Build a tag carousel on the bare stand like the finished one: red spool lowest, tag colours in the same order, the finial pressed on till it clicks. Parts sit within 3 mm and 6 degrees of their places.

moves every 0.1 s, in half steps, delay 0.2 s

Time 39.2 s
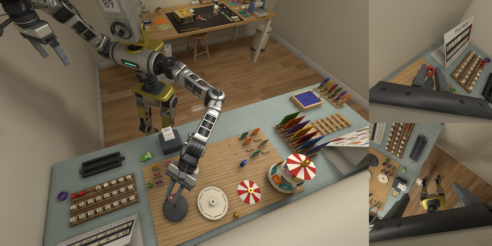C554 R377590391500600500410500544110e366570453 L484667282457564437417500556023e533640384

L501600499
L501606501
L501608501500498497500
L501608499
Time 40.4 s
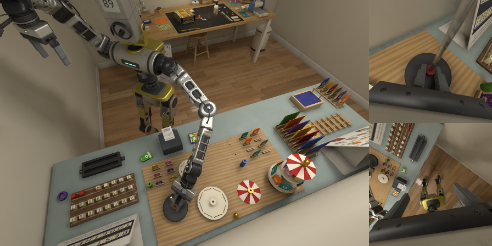C554 R377590391500600500410500544110e366570453 L484719283457564437417500556022e526659383

hold
L501504499501500499519
hold
hold
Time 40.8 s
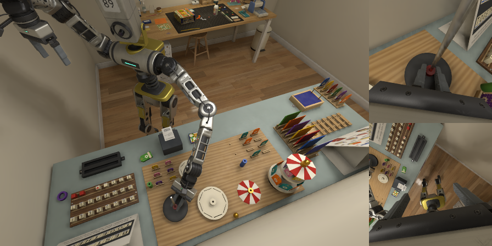C554 R377590391500600500410500544110e366570453 L484719283457564437417500556022e525659383

hold
L499500501
L503494506
L510486513
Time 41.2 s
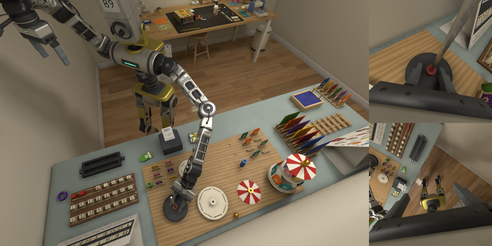C554 R377590391500600500410500544110e366570453 L484720282457565437417500556041e525659383

L522474521500498500500
L536466524500494500500
L560470510499488501500
L582482496499482501506
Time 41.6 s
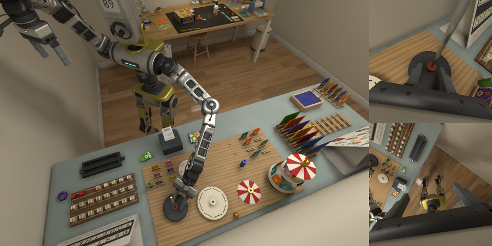C554 R377590391500600500410500544110e366570453 L489715287459565436416500554041e532654386

L600492486500478500500
L607498482500478500500
L607500479500478500500
L600500480500478500500
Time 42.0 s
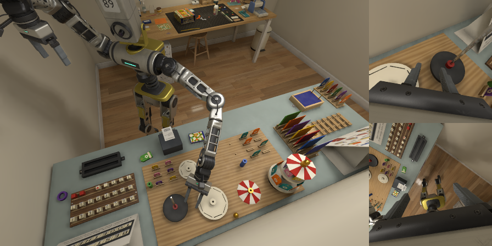C554 R377590391500600500410500544110e366570453 L510712284469564430409500541047e536651390

L576500485500482500500
L548500491500488500500
L523500494
L507500498
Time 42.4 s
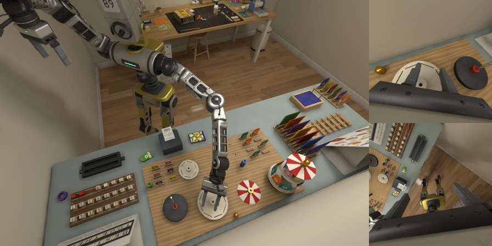C554 R378590391500600500410500544110e366570453 L525712281477564427404500530047e535652390

hold
hold
L507500513506500497500
L512500525510500496500
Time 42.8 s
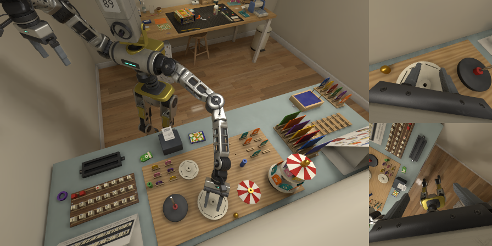C554 R377590391500600500410500544110e366570453 L527712281478564427404500528047e535653389

L515500531510500496500
L513502530510500496500
L509502517507500498500
hold
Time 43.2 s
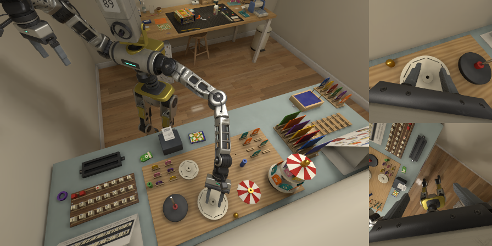C554 R377590391500600500410500544110e366570453 L530712287481570431404501528047e538649392

hold
hold
L500508500
L499516501
L499526501
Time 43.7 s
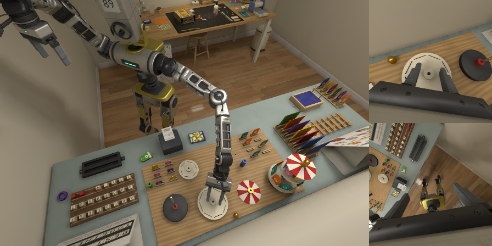C554 R377590391500600500410500544110e366570453 L530713287480571432404501528047e538648392

L500532500
L500528500
L500516500
hold
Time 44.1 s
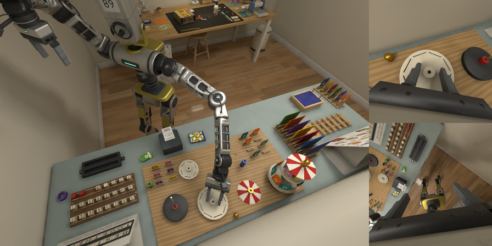C554 R377590391500600500410500544110e366570453 L530718288480571432404500528047e537651391

L500502500
L500500500500500500460
L500500500500500500460
L500500500500500500460
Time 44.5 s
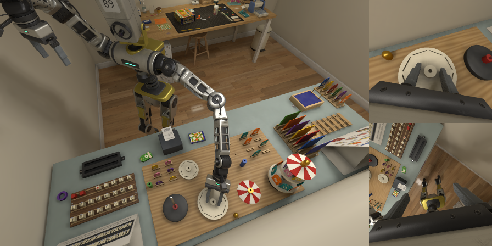C554 R377590391500600500410500544110e366570453 L530720288480571432404500528047e536652391

L500500500500500500490
L500500500500500500490
L500500500500500500490
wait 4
L500486500
L497468500
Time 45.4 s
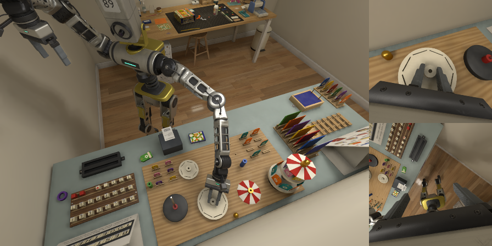C554 R377590391500600500410500544110e366570453 L530720288480571432404500528029e536652391

L487434499
L473406496
L466386495
L460380495
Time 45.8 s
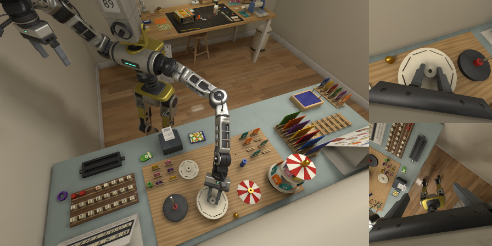C554 R378590391500600500410500544110e366570453 L527707287480571432404501528029e540645393

L459378496
L457376495
L459376494
L457380495
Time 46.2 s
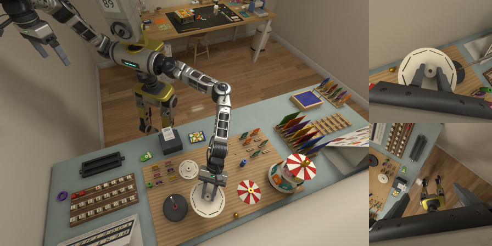C554 R377590391500600500410500544110e366570453 L519680286481571432404501528029e542639395

L450390494e481490473
L438404492e474488464
L412438490
L394476489
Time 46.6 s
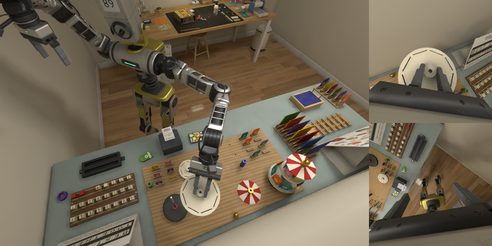C554 R378590391500600500410500544110e366570453 L508656285480571432404500528029e537637389

L397504489
L415516490
L450520494
L482520499
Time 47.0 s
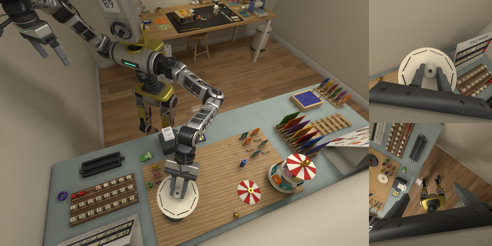C554 R377590391500600500410500544110e366570453 L488654283481571432404501528029e531638382

hold
L501504501
hold
hold
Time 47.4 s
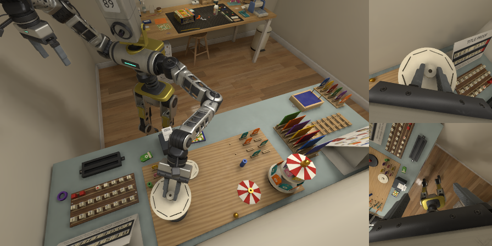C554 R378590391500600500410500544110e366570453 L484658282480571432404500528029e528640380

L500502500
L500504500
L500508500501500501500
L500510500
L500508500
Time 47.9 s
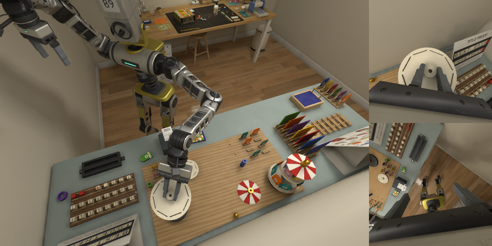C554 R377590391500600500410500544110e366570453 L484658282480571432404500528029e528640380

L500506500
hold
hold
hold
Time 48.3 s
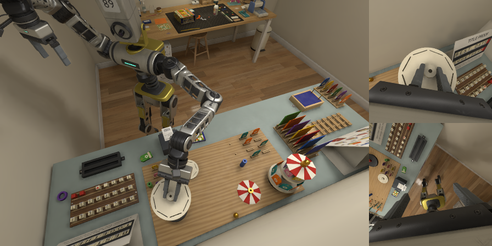C554 R377590391500600500410500544110e366570453 L484660282480571433404500528029e528640380

L500510500
L500524500
L500552500
L500576500
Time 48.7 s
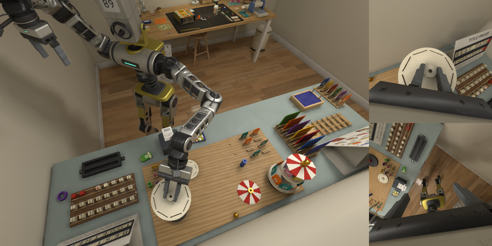C554 R377590391500600500410500544110e366570453 L484663282480571433404500528029e529641381

L500594500
L499598501
L499600501
L500600500
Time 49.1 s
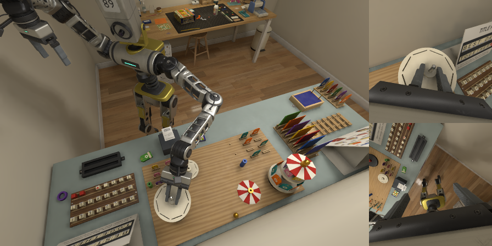C554 R377590391500600500410500544110e366570453 L484680282480571433404500528029e530644382

L500600500
L499592501
L500572503
L501552501e490510493
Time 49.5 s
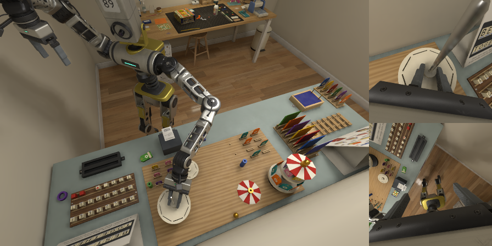C554 R378590391500600500410500544110e366570453 L484704282480571433404500528029e528652382

L500530500e493504496
L500510500
hold
hold
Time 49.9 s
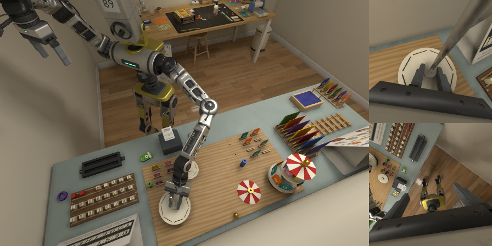C554 R377590391500600500410500544110e366570453 L484711282480571432404500528029e526654382

L500504500501500499517
hold
L500502500
hold
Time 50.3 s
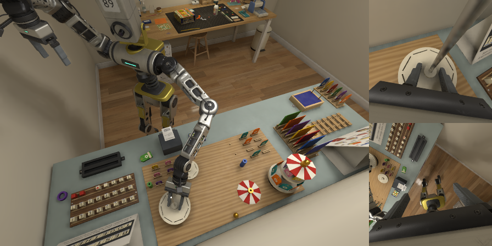C554 R377590391500600500410500544110e366570453 L484712282480571433404500528046e526654382

L500498503
L502494507
L504488513
L507480521
L509476528
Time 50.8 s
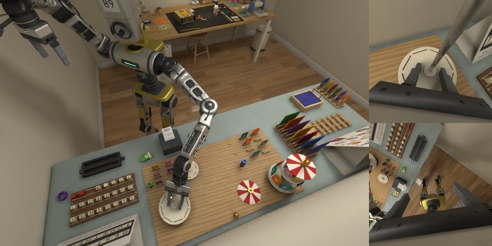C554 R377590391500600500410500544110e366570453 L484711283480571433404500528046e528653383

L507480524
L504486515
L503492508
hold
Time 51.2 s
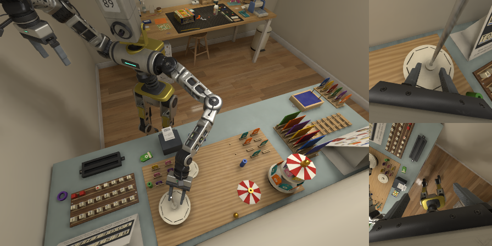C554 R377590391500600500410500544110e366570453 L486707288480571433404500528046e532650386

hold
hold
hold
L499500499e500488497
Le498478493
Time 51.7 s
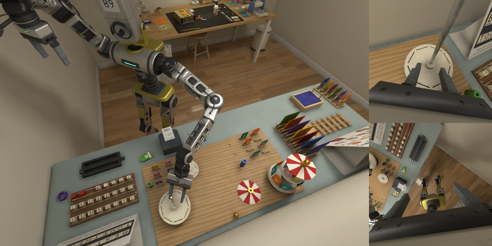C554 R377590391500600500410500544110e366570453 L486706289480571433404500528046e533650386

Le498476493
hold
Le500480497
Le499478496
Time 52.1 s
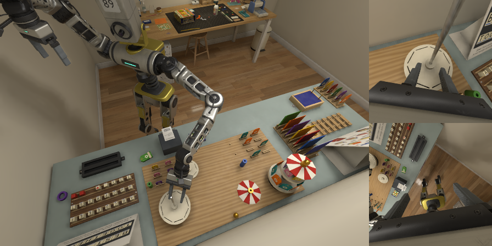C554 R377590391500600500410500544110e366570453 L486706289480571433404500528046e533646385

Le499476496
hold
Le496482493
Le494476492
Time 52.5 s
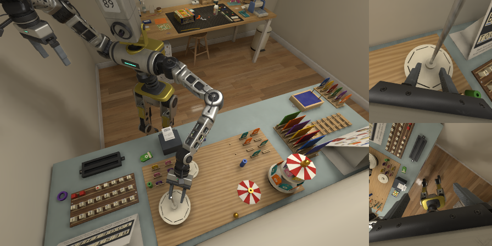C554 R377590391500600500410500544110e366570453 L486706289480571433404500528046e532642384

Le494478492
hold
hold
hold
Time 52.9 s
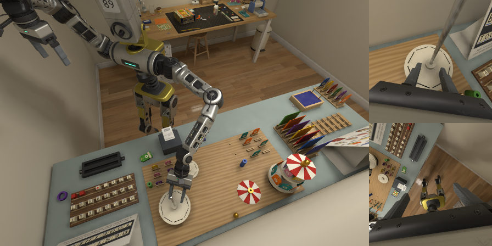C554 R377590391500600500410500544110e366571453 L486706289480571433404500528046e531637382

L517500514503492500500
L539500529504478499500
L567500549506462500500
L589500564508448500500
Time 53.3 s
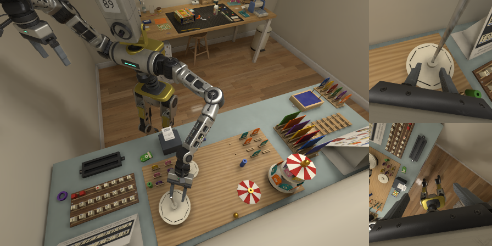C554 R377590391500600500410500544110e366571453 L490706292486572433402500521046e534638385

L601500574508442500500
L601498576508440500500
L603500578510440501500
L603500578510440504500
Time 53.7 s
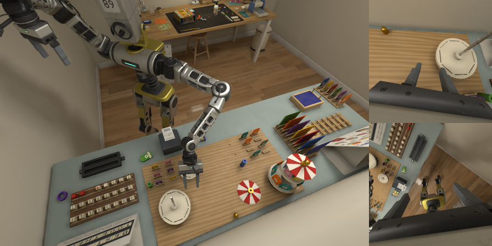C554 R377590391500600500410500544110e366571453 L511706307513576437402500479046e543638397

L603502578510440504500
L603500578510440504500
L602500579509440506500e519504549
Re499498501 L600500578509438506500e519508549
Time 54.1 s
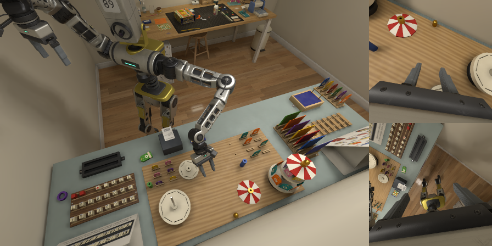C554 R377590391500600500410500544110e366571453 L533706324536581453421499439046e549637408

L600500578507440507500
L600500578506440508500
L600502581506440508500
L600500578504440507500
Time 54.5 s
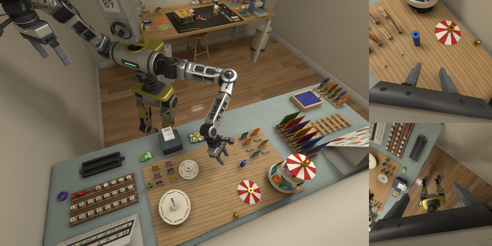C554 R377590391500600500410500544110e366570453 L552705339546584473451499413046e552638417

L600500578503440508500e506508540
L597500578500440508474e505514538
L594500575500442508500e503512531
L589500572500446508500
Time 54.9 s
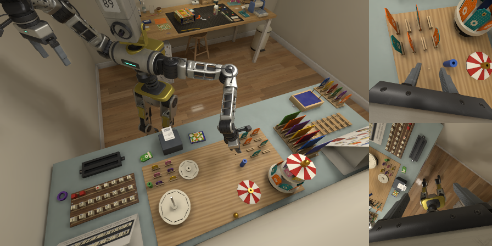C554 R377590391500600500410500544110e366570453 L574705357547588498495500400046e554639427

L566500553500460506500
L540500531500476503500
L519500512500488500500
hold
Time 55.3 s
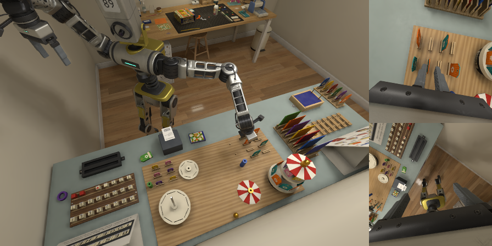C554 R378590391500600500410500544110e366570453 L591706370540591513530500405020e555640432

L500500500
hold
hold
L497508500
L496516499
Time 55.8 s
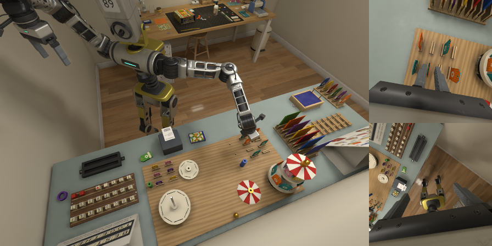C554 R377590391500600500410500544110e366570453 L592706371540591514533500406020e555640432

L496526499
L494530500
L497524500
L499516499
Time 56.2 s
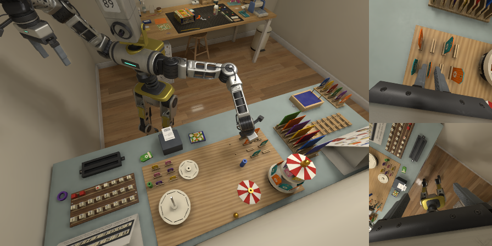C554 R377590391500600500410500544110e366570453 L591711371540591515533500406020e555640431

hold
hold
L500500500499502499480
hold
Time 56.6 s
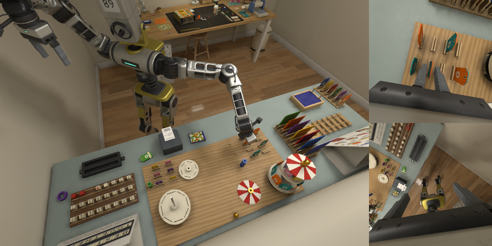C554 R377590391500600500410500544110e366570453 L591713371540591514533500406020e554641430

L500500500500500500500
hold
L500496500
L500482500e500504508
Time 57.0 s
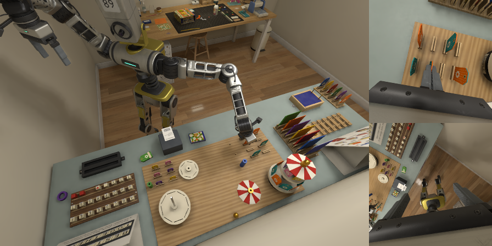C554 R377590391500600500410500544110e366570453 L591713371540591514533500406001e555640431

L500472503
L500480500
L500492500
hold
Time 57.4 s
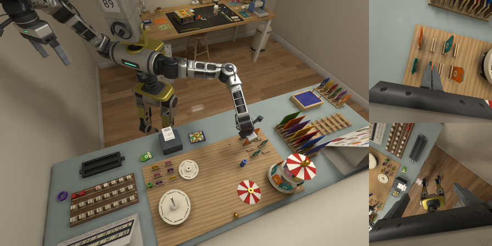C554 R377590391500600500410500544110e366570453 L591709371540591514533500406001e555641432

hold
L501502501500500500508
L500502500500498500508
hold
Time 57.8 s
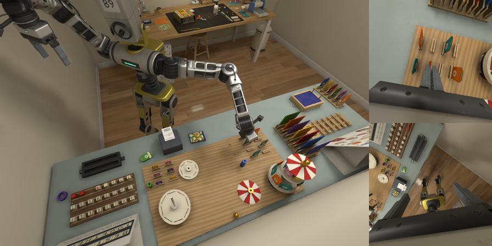C554 R377590391500600500410500544110e366570453 L591708371540591514533500406003e555641432

hold
L500500500
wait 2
L496500501501502496500
L493498502504502490500
L496500501503500491500
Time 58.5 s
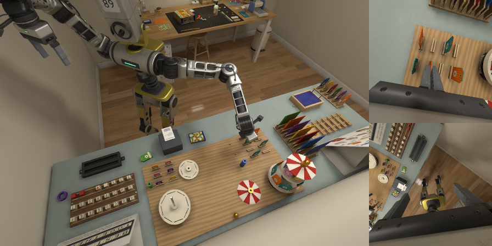C554 R377590391500600500410500544110e366570453 L591709371540591514534500406003e555641432

L499504499
L500504500
L500504500
hold
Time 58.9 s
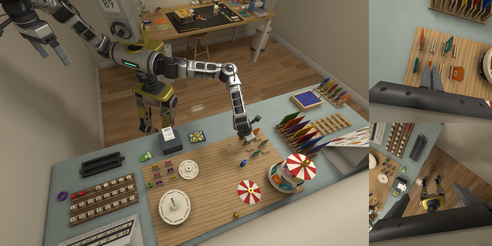C554 R377590391500600500410500544110e366570453 L590709371545588515533500406003e555640431

L501504499
hold
L501506499
L501508499
L501510499
L503514500499500504500
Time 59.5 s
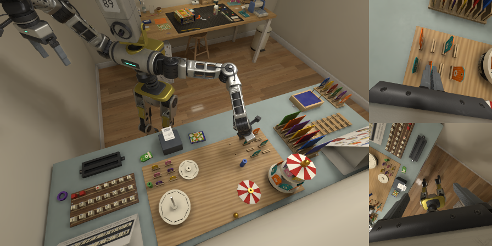C554 R377590391500600500410500544110e366570453 L590709371545588516533500406004e555640431

L503518500499500507508
L503522500496500507500
L503522503497500506500
L504520501499500504500
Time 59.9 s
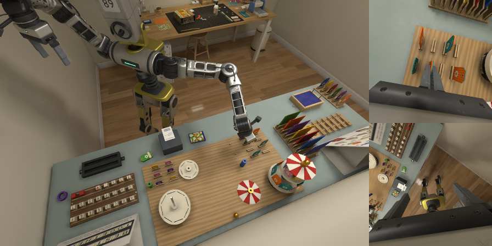C554 R377590391500600500410500544110e366570453 L591711371542589515533500406004e555640431

L503520500
hold
hold
hold
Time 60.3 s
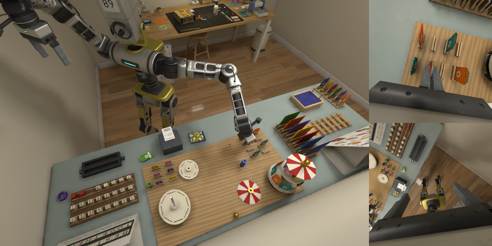C554 R377590391500600500410500544110e366570453 L591714371540590515533500406004e554641430

hold
L501504501499500501510
L501504501499500501506
hold
